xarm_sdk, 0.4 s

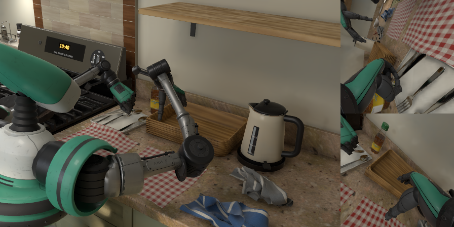R 585 -145 1076, 0 0 -100, 100 0 0, 96, tips 15 -12 123, 21 106 124, 4 106 125, -13 107 122, -28 104 102. L 690 113 964, 34 -12 -93, 34 94 0, 0, tips 18 -38 106, 19 -52 108, 6 -45 64, -10 -43 57, -22 -41 52. Base. Camera -503 -729 1638, 80 42 -42, 48 -87 4
right.set_servo_cartesian([585.0, -145.2, 1075.9, -179.9, 0.0, 90.0])
right.set_gripper_position(850)
right.move_thumb(15.0, -12.0, 123.1)
right.move_index(21.1, 105.6, 124.2)
right.move_middle(4.0, 106.3, 125.3)
right.move_ring(-12.5, 106.7, 121.6)
right.move_little(-28.2, 104.4, 102.2)
left.set_servo_cartesian([690.0, 113.1, 964.3, 179.9, 20.9, 159.8])
left.set_gripper_position(0)
left.move_thumb(17.6, -37.8, 106.3)
left.move_index(19.1, -52.0, 107.8)
left.move_middle(6.5, -44.6, 64.1)
left.move_ring(-9.6, -42.5, 57.2)
left.move_little(-21.5, -41.0, 52.3)
base.move(0.0, 0.0, 0.0)

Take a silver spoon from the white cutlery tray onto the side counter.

right.set_servo_cartesian([584.9, -145.3, 1075.9, -180.0, 0.0, 90.0])
left.set_servo_cartesian([684.4, 113.8, 980.1, 179.9, 20.8, 159.8])
left.set_gripper_position(3)
left.move_thumb(18.5, -41.0, 104.6)
left.move_index(19.9, -49.7, 105.8)
left.move_middle(6.4, -44.7, 64.1)
left.move_ring(-9.7, -42.7, 57.1)
left.move_little(-21.2, -41.0, 52.3)
base.move(-0.1, 0.1, 0.0)
